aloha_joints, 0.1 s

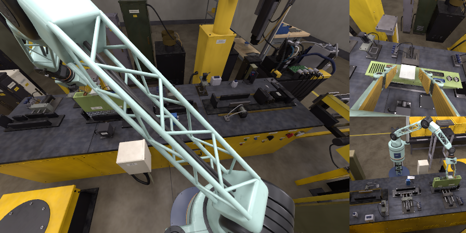R joints -49 52 76 137 -36 80, 835 707 325, 54 1 -84, 1 -100 0, 81. Torso joints 224. Camera 55 201 898, 62 -8 -78, -12 -99 0
[-0.847, 0.911, 1.329, 2.389, -0.628, 1.396, 0.46, 0.224]

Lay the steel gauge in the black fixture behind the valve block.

[-0.866, 0.844, 1.423, 2.374, -0.620, 1.339, 0.49, 0.225]
